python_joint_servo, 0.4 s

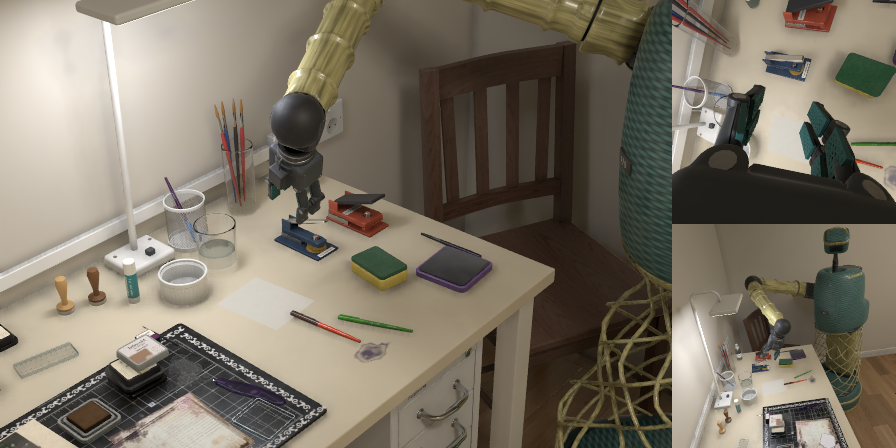R joints 110 19 65 94 -86 -97 27, 766 -62 183, 6 -48 -87, -66 63 -40, 58. Torso joints 575. Camera 744 1540 1073, -3 -86 -51, -100 5 -3
arm.servo_j([1.913, 0.337, 1.139, 1.647, -1.498, -1.700, 0.468])
arm.gripper.move(0.058)
torso.move(0.575)

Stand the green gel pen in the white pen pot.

arm.servo_j([1.872, 0.352, 1.201, 1.740, -1.398, -1.592, 0.992])
